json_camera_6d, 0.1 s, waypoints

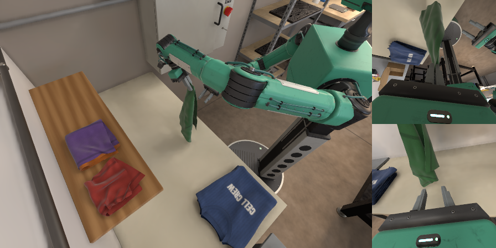R 107 -157 1109, -65 76 -8, -72 -58 37, 39. L 21 -172 824, 45 66 61, 55 -74 39, 2. Base. Camera 1776, 5 -58 -81
{"right": {"position": [0.107, -0.157, 1.109], "rotation": [-0.235, -0.304, -0.923, -0.722, -0.581, 0.375], "gripper": 0.039}, "left": {"position": [0.021, -0.172, 0.824], "rotation": [-0.702, -0.159, 0.694, 0.551, -0.739, 0.388], "gripper": 0.002}, "base": [0.000, 0.000, 0.000]}

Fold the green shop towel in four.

{"right": {"position": [0.107, -0.172, 1.117], "rotation": [-0.191, -0.276, -0.942, -0.811, -0.497, 0.310], "gripper": 0.039}, "left": {"position": [0.038, -0.174, 0.827], "rotation": [-0.757, -0.025, 0.653, 0.423, -0.780, 0.461], "gripper": 0.000}, "base": [0.000, 0.000, 0.000]}
